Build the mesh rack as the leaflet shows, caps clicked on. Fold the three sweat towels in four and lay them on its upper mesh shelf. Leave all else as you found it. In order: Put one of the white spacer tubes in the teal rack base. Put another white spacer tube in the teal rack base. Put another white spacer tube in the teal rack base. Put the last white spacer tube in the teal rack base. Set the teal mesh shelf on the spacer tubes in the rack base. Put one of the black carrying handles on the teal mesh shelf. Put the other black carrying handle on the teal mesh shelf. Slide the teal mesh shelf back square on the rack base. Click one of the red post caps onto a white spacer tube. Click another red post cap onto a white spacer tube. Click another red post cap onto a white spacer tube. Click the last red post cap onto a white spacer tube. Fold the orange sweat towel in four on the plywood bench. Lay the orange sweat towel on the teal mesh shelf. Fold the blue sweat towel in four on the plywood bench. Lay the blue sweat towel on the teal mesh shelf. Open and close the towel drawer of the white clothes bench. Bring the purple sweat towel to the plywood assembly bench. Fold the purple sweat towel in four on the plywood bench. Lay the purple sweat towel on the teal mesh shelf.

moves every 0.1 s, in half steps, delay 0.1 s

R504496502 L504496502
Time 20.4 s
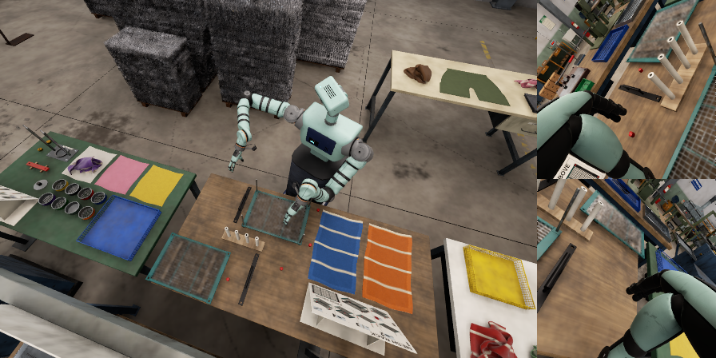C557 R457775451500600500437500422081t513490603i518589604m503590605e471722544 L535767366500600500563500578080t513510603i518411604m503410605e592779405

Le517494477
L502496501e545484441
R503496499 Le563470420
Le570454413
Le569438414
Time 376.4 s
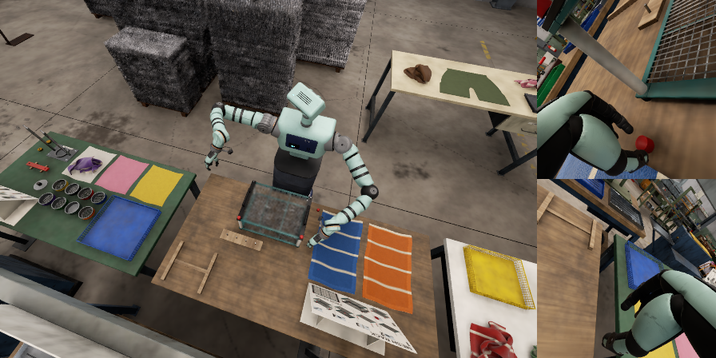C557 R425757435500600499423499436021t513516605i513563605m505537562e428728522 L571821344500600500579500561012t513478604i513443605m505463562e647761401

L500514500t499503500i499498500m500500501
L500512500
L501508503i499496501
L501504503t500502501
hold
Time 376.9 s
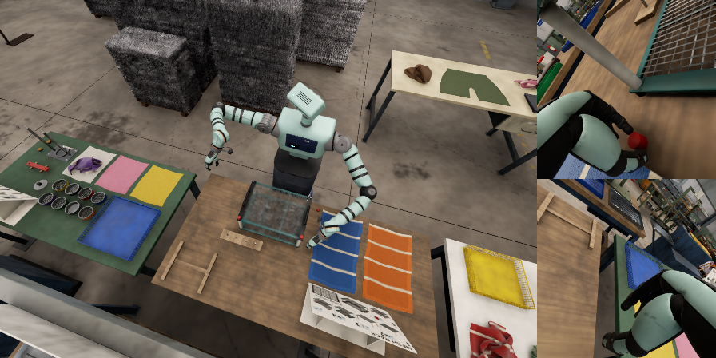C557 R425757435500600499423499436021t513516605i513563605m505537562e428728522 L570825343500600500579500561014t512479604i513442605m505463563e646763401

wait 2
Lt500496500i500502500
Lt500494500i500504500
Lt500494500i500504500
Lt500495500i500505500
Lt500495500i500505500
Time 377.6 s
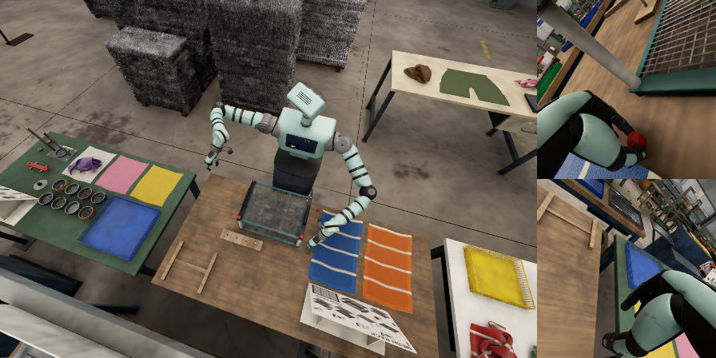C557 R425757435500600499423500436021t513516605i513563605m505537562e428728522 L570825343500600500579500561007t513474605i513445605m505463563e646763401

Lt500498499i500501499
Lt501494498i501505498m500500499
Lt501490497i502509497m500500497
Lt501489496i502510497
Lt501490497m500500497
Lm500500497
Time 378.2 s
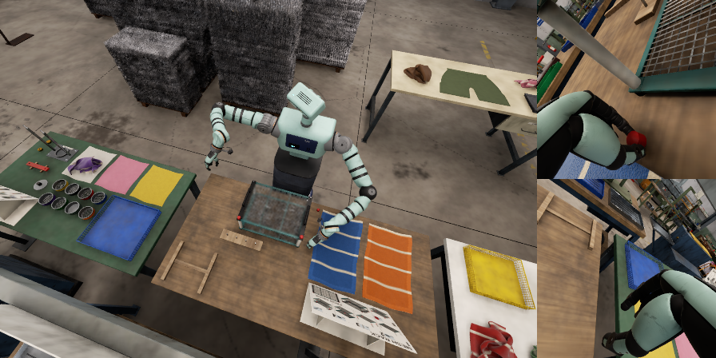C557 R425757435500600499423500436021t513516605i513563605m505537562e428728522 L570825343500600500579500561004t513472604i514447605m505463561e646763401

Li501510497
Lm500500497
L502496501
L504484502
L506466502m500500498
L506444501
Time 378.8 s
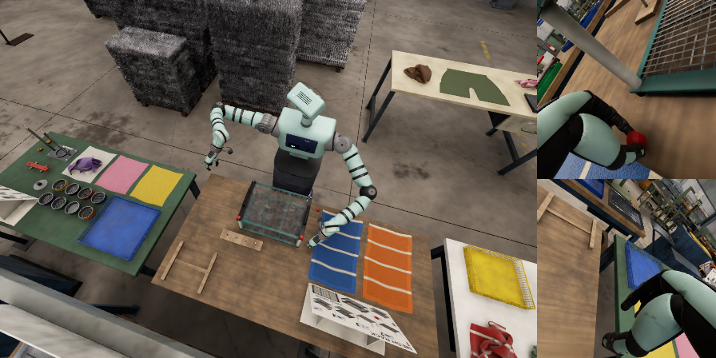C557 R425757435500600499423500436021t513516605i513563605m505537562e428728522 L571824343500600500579500561004t513472604i513447605m505463556e646763401

L507426499
L508416501m500500498
L507412503
L508412506
L508410508
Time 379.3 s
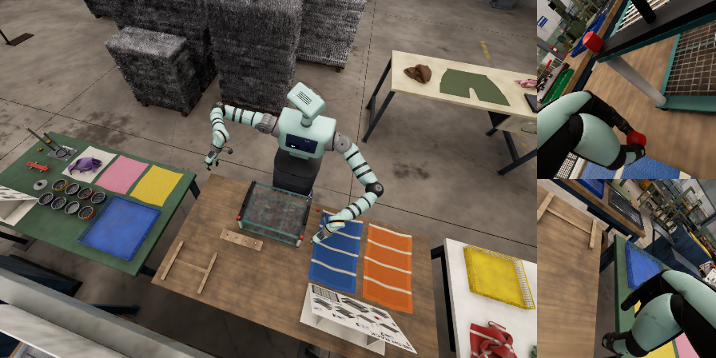C557 R425757435500600499423500436021t513516605i513563605m505537562e428728522 L572804343500600499579500561004t513472604i513447605m505463554e651752400

L507410509
L506412511
L506412511
L505414513
L494420524
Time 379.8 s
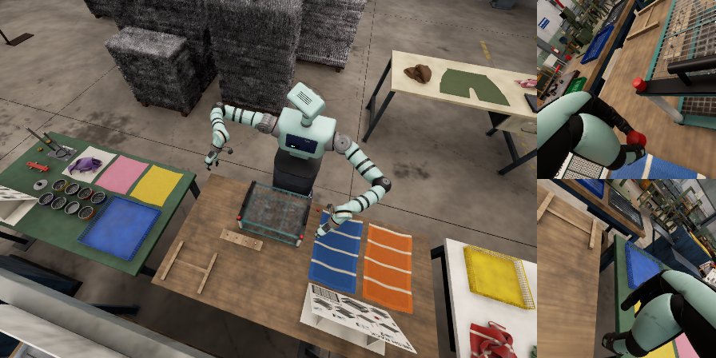C557 R425757435500600499423500436021t513516605i513563605m505537562e428728522 L574780346500600499579501561004t513472604i513447605m505463553e654739400

L481430533
L463452545
L446476555
L439488561502500501500
L439490561
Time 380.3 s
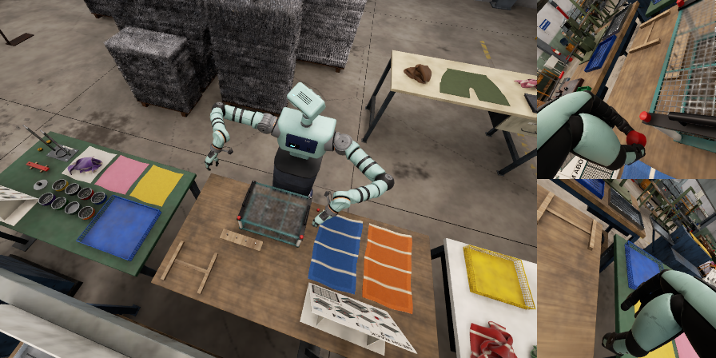C557 R425757435500600499423499436021t513516605i513563605m505537562e428728522 L566765356500600499579500561004t513472604i513447605m505463553e652732398

L439490561
L439488561
L439488561500500500500
L439490561
L440490559
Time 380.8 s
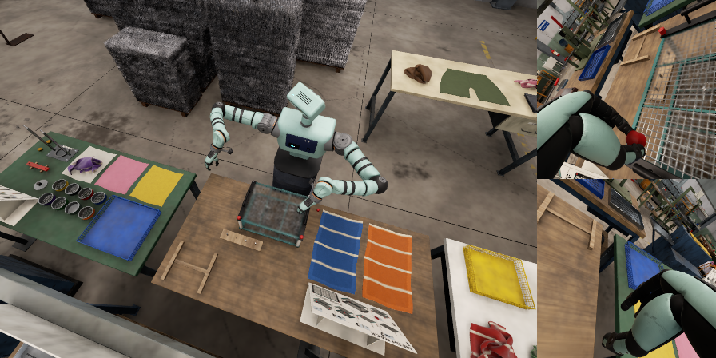C557 R425757435500600499423499436021t513516605i513563605m505537562e428728522 L548763372500600500579500561004t513472604i513447605m505463553e640729393

L442488558
L449490552
L460492542
L475492528
L486494518
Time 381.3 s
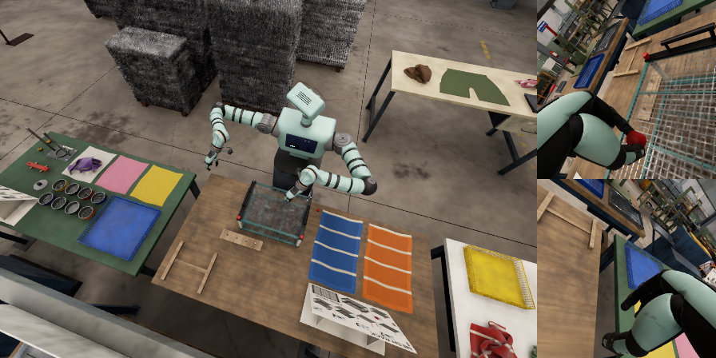C557 R425757435500600499423500436021t513516605i513563605m505537562e428728522 L533761387500600500579500561004t513472604i513447605m505463553e625725389

L495496511
hold
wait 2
L502498501
hold
hold
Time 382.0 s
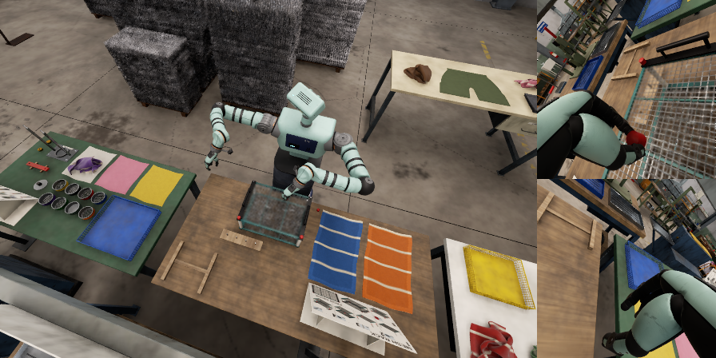C557 R425757435500600499423500436021t513516605i513563605m505537562e428728522 L531761389500600500579500561004t513472604i513447605m505463553e622724388

L504498502
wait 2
L493498510
L481500520
L466502533
L454502546
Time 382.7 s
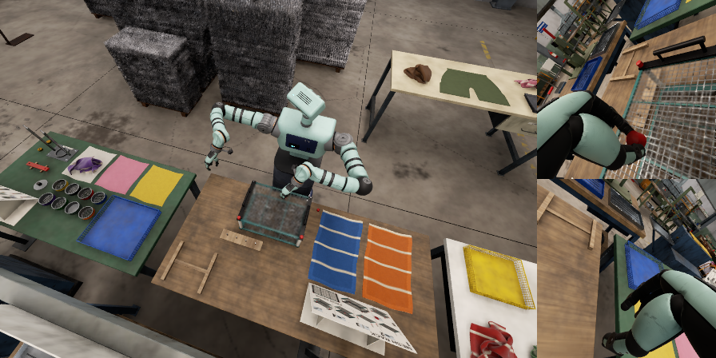C557 R425757435500600499423499436021t513516605i513563605m505537562e428728522 L527761392500600500579500561004t513472604i513447605m505463553e619724388

L449502552
L447504553
L447504553
L447502553
L447502553
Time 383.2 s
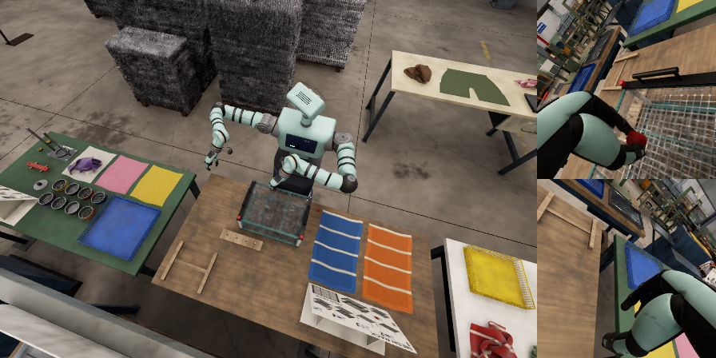C557 R425757435500600499423500436021t513516605i513563605m505537562e428728522 L512763406501600500579500561004t513472604i513447605m505463553e601721389

L447504553
L446504555
L446504555
L447508551
L449514548
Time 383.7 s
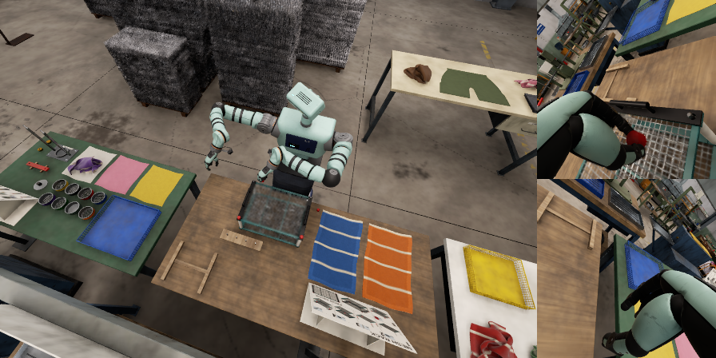C557 R425757435500600499423500436021t513516605i513563605m505537562e428727522 L496765421501600500579500561004t513472604i513447605m505463553e581718395

L452530540
L459546530
L472550519
L486544512
L495532507
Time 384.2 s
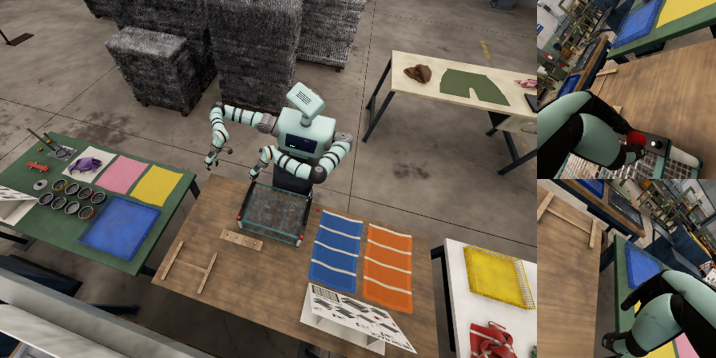C557 R425757435500600499423500436021t513516605i513563605m505537562e428727522 L484776429501600500579500561004t513472604i513447605m505463553e567724403

L499518502
L502508501
hold
hold
hold
hold
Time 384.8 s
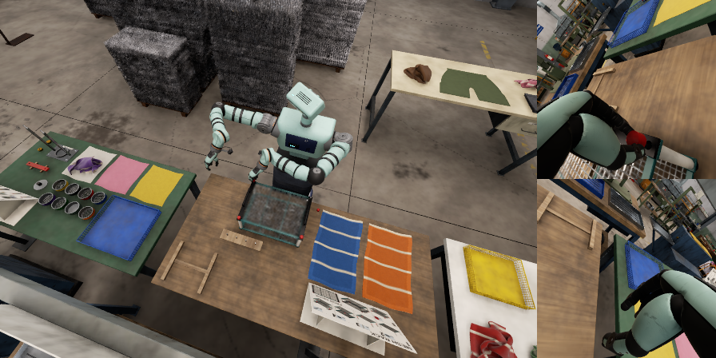C557 R425757435500600499423500436021t513516605i513563605m505537562e428727522 L484780430500600500579500561004t513472604i513447605m505463553e565728403

L504496502
L504494502
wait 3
L504498502
L504500500
L503502499
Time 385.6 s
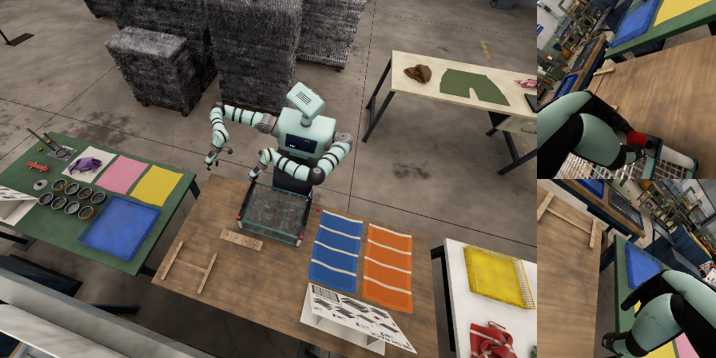C557 R425757435500600499423500436021t513516605i513563605m505537562e428727522 L484780430500600500579500561004t513472604i513447605m505463553e565727403

L503504499
L502506501
L502506501
L502506501
L504504502
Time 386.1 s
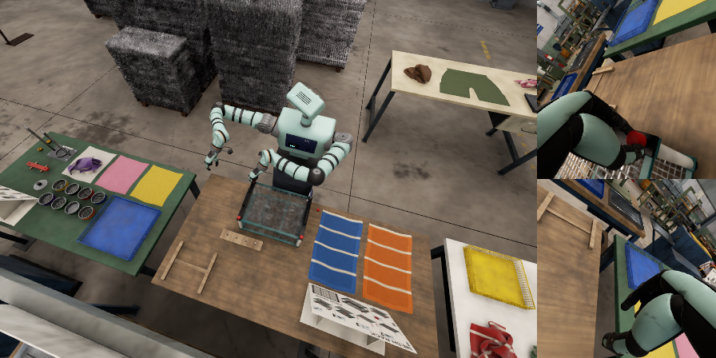C557 R425757435500600499423500436021t513516605i513563605m505537562e428727522 L484783429500600500579500561004t513472604i513447605m505463553e565729403

L504504502
L502504501
hold
L504498502
L504498502
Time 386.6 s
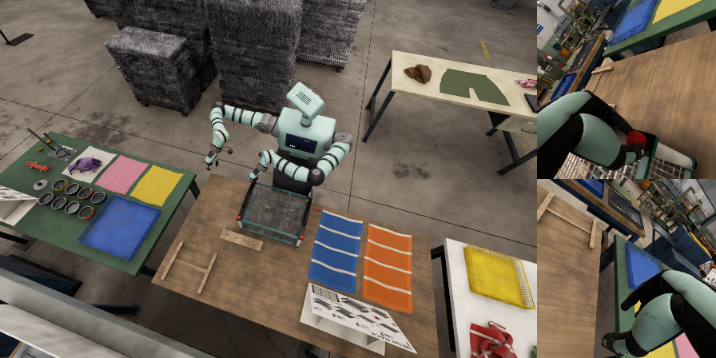C557 R425757435500600499423500436021t513516605i513563605m505537562e428727522 L484784429500600500579500561004t513472604i513447605m505463553e565730403

hold
hold
Lt502493498i501507498m500499500
Lt500498499i500502499
Lt500501500i500499500m500501500
Li500499500m500501500
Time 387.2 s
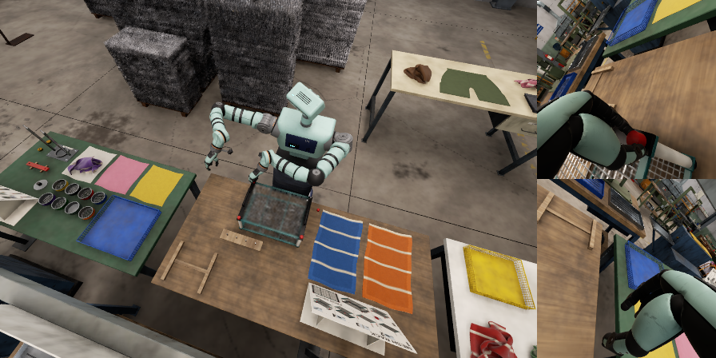C557 R425757435500600499423500436021t513516605i513563605m505537562e428727522 L484784429500600500579500561005t513473604i513447605m505462553e565730403

Lt500502500i500498500
Lt500502500i500498500
Lt500506500i500495500m500500501
Lt500506500m500500505
Li500498500m500500506
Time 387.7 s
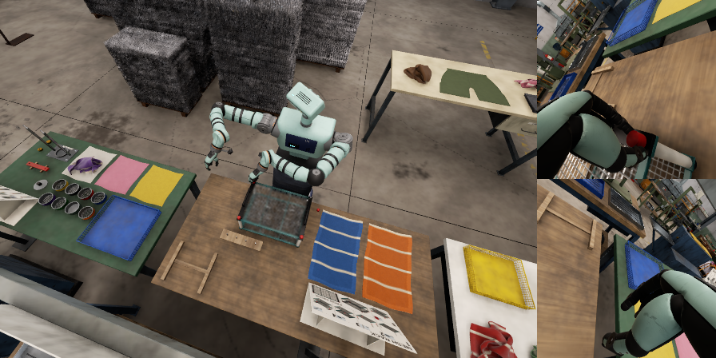C557 R425757435500600499423500436021t513516605i513563605m505537562e428727522 L484784429500600500579500561010t513476604i513443605m506463553e565730403

Lm500500505
Lm500500505
hold
hold
L504494502
